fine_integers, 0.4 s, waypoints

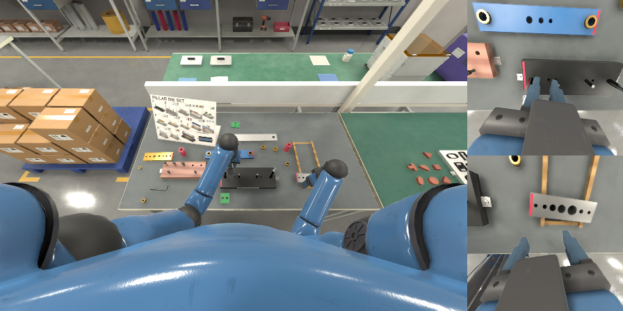R 366 -390 106, 12 -7 -99, 24 -97 10, 70. L 460 10 125, 7 -4 -100, -14 -99 3, 23. Base. Head 0 60. Camera 97 0 848, 50 0 -87, 0 -100 0
36551,-39006,10558,30292,3769,1629,7000,45963,1018,12527,30945,-2207,1124,2318,0,0,0,16,10478

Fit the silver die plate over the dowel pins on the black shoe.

40231,-39490,9178,27415,13033,1173,7000,48328,7959,12493,30953,-173,1898,2318,-10,-12,0,22,10478
